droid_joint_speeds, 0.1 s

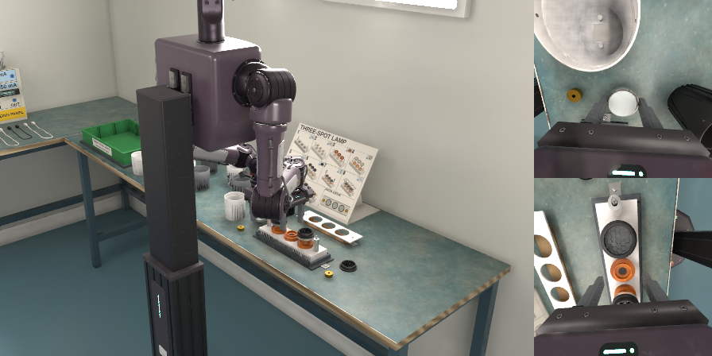R joints -7 6 -35 96 -12 -86 -43, 338 -24 96, 0 0 -100, -100 -1 0, 69. L joints -5 15 -14 84 -43 -70 -32, 371 186 31, 0 0 -100, 100 1 0, 55. Torso joints 945. Base. Camera -853 -1308 1018, 59 70 -40, 77 -64 0

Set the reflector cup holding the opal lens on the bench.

[0.00, 0.00, 0.00, 0.00, 0.00, 0.00, 0.00, 0.37, 0.00, 0.00, 0.00, 0.00, 0.00, 0.00, 0.00, 0.38, 0.000, 0.000, 0.000, 0.00]
